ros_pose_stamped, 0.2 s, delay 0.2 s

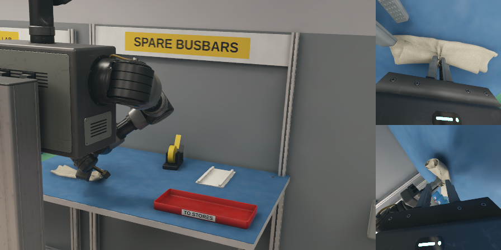R 454 163 940, 73 45 -51, -58 0 -82, 34. L 515 238 907, -1 1 -100, -1 100 1, 8. Base. Camera -820 -798 1514, 89 38 -23, 40 -92 4
right_pose: {position: {x: 0.4538, y: 0.1628, z: 0.9395}, orientation: {x: -0.686, y: 0.536, z: -0.170, w: 0.463}}
right_gripper: {position: 0.0340}
left_pose: {position: {x: 0.5146, y: 0.2375, z: 0.9068}, orientation: {x: 0.004, y: -1.000, z: -0.004, w: 0.003}}
left_gripper: {position: 0.0076}
base: {forward: 0.0000, left: 0.0000, turn_left: 0.000}

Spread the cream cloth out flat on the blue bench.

right_pose: {position: {x: 0.4543, y: 0.1629, z: 0.9392}, orientation: {x: -0.686, y: 0.536, z: -0.170, w: 0.463}}
left_pose: {position: {x: 0.5167, y: 0.2390, z: 0.9161}, orientation: {x: 0.003, y: -1.000, z: -0.004, w: 0.003}}
left_gripper: {position: 0.0081}
